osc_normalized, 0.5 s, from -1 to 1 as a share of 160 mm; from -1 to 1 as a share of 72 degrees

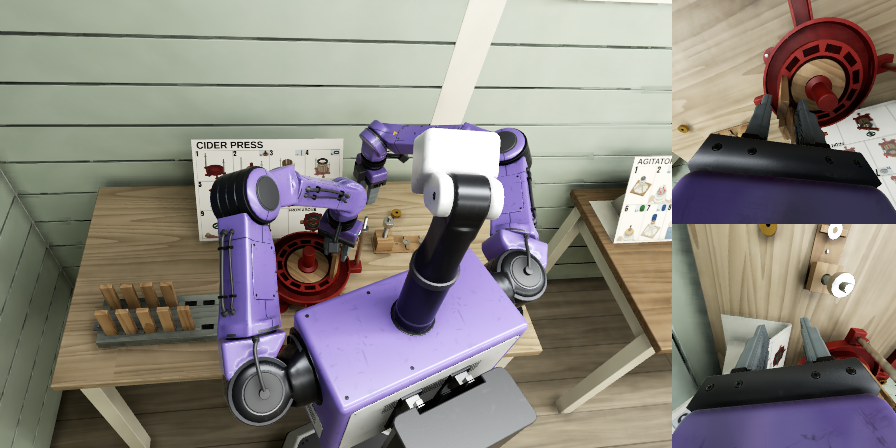R 581 -259 163, 0 0 -100, -100 0 0, 45. L 413 -81 187, 0 0 -100, 76 65 0, 34. Base. Camera -198 320 1198, 53 -34 -78, -43 -90 9

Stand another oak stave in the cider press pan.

[0.000, 0.000, 0.000, 0.000, 0.000, 0.000, 0.03, 0.032, 0.588, 0.135, -0.005, 0.002, -0.206, 0.28, 0.000, 0.000, 0.000]
